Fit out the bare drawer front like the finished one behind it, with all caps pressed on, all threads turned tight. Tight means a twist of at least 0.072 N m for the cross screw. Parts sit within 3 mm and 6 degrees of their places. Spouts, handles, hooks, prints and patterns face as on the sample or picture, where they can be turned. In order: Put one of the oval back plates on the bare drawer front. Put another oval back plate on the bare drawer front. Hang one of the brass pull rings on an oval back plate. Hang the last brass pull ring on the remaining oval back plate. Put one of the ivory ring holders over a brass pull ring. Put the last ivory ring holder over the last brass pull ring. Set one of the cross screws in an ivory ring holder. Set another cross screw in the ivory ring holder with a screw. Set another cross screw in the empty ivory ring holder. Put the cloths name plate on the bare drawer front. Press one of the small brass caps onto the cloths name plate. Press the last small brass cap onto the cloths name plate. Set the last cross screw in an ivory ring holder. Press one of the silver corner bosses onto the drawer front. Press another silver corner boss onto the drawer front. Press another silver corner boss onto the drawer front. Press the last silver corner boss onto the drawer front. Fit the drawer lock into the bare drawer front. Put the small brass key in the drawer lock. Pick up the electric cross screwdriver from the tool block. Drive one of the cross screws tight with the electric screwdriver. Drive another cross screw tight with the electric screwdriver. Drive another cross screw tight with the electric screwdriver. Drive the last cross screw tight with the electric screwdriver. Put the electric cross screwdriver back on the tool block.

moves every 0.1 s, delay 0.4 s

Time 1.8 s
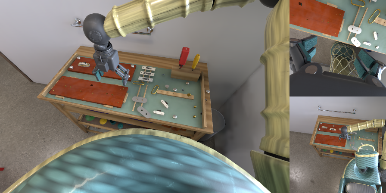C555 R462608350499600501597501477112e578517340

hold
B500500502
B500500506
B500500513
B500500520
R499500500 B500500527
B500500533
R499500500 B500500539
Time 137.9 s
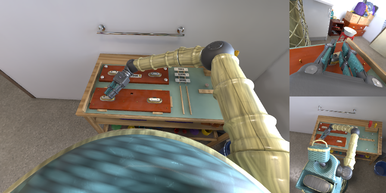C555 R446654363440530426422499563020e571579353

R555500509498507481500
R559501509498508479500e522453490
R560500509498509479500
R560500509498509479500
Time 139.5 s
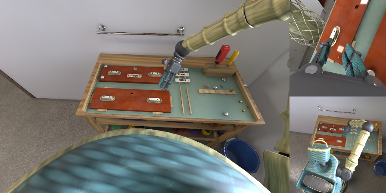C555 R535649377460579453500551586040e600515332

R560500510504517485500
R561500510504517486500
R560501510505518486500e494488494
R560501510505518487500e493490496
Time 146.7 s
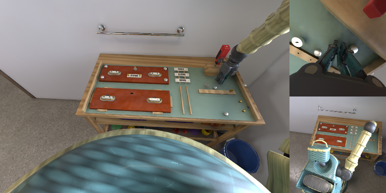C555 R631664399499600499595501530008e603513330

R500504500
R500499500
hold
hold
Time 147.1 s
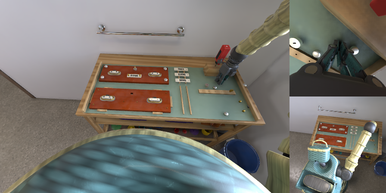C555 R631666399499600499595501530008e603514330

hold
hold
hold
R500500500500500500511
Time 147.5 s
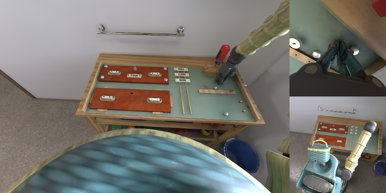C555 R631666399499600499595501530008e603515330

hold
hold
hold
hold
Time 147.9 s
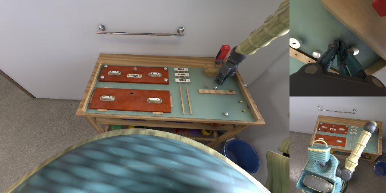C555 R631666399499600499595501530008e603515330

hold
R499493500
R499483500
R500471500500502500500
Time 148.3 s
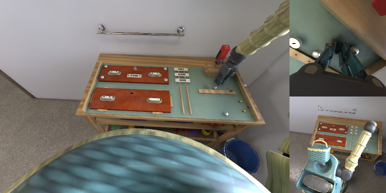C555 R631666399499600499595501530019e603515330

R500464499499504500521
R500467499499509499500
R500476499500516499500
R500488497500524500500
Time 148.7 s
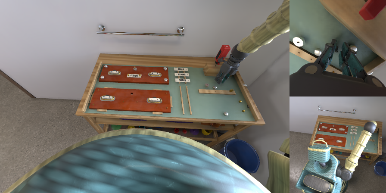C555 R631662399499600499595501530019e602512329

R501495496500531500500
R501500496500534500500
R501500497500536499500
R501500496500537499500
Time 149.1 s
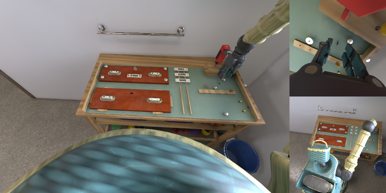C555 R631649398500600499599500511040e598503326

R501499496500537499500
R501499496500536500500
R501500496500536500500
R501500496500537500500e476505509
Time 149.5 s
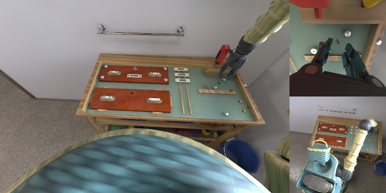C555 R632649396500600499591500460040e590502328

R500499496500537499500
R500499496500537499500
R501500495501536500500
R502500496501536500500
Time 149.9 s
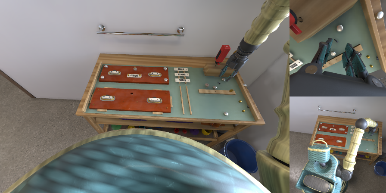C555 R633649395500600500556500417040e581503332

R502500496500537500500
R500499496500537500500
R500499496500536499500
R501500495500537499500e478512508
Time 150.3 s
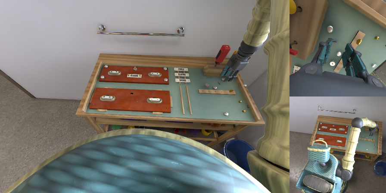C555 R633649393500600500496500400040e570507336

R501501496501537500500e480512507
R501500497501536500500e485509505
R501500496500535500500e496502501
R501503496500530500500e500502501
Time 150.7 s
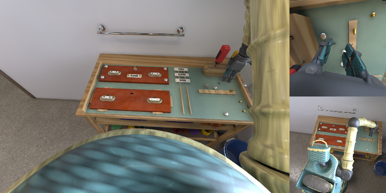C555 R633649391500600500450500414040e563509338

R501508497501523500500
R500517498500515500500
R500523499500508500500
R500521500
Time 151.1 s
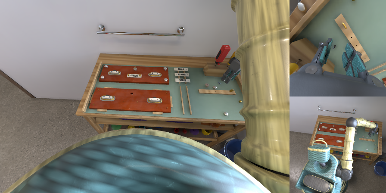C555 R634649390500600501412500452040e558513340

R500515500
R500508500
R499504500
hold
